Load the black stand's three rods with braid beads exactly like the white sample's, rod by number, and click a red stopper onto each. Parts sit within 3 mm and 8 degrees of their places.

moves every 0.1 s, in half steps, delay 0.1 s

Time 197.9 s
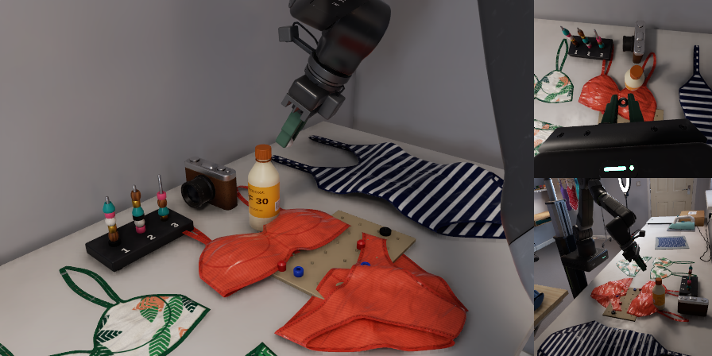C526 R505581449457587524548500588017e540478356

R397512516501498502500
R397514516
R396512514500498500500
R397514516500496500500
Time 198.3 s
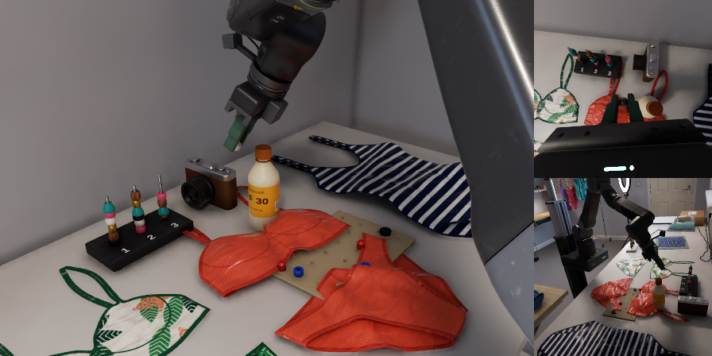C526 R482584453456587523547500588017e528484360

R398516515
R407524512501498502500
R417528512
R436534509
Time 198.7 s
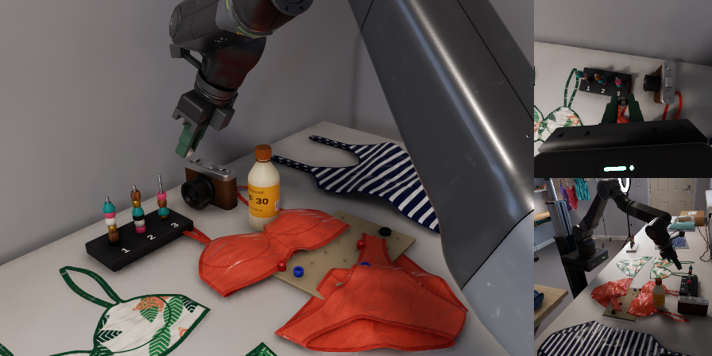C526 R461589456456587522545501589017e517494364

R454534506
R473526502
R486518502
R494508500
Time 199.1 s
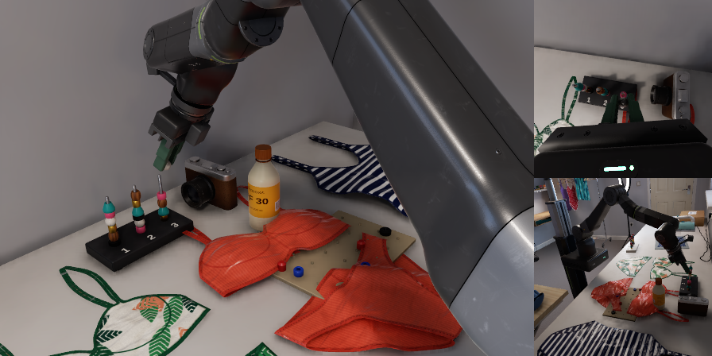C526 R452595458456587522545500589017e510502367

hold
hold
hold
R490500504
R481502509
